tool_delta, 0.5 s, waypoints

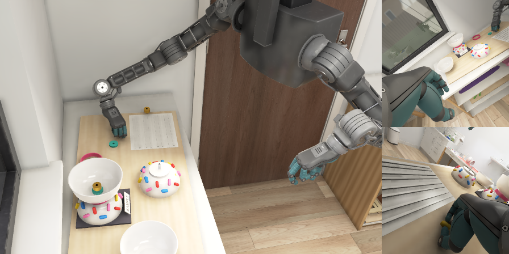R -260 1176 1372, 1 100 -2, 60 -2 -80, 6, tips 17 32 106, 18 62 108, 6 43 74, -10 40 66. L 372 871 853, 0 100 0, 98 0 21, 40, tips 15 -19 125, 23 -74 125, 6 -74 125, -10 -40 66. Base. Camera 1183, 3 63 78, 100 -4 0

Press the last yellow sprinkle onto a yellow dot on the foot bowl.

R501501497500500500495t500504500i500496500m500500500r500500500 L500500500500500500499t500500499i500500500m500500500r500500500 B500500500
